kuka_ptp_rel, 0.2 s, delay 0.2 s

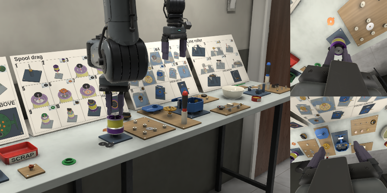R joints 84 62 -110 115 -68 -13 141, 379 -320 1033, 0 0 -100, 0 -100 0, 94. L joints -17 5 -22 109 -49 -92 25, 257 84 899, 0 0 -100, -72 -69 0, 27. Torso joints 618. Camera -637 734 1254, 72 -64 -27, -66 -75 0

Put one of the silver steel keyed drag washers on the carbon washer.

L: PTP_REL {A1 0.49, A2 0.71, A3 -0.73, A4 -0.60, A5 0.28, A6 0.62, A7 0.59}
L: GRIP(42.3)
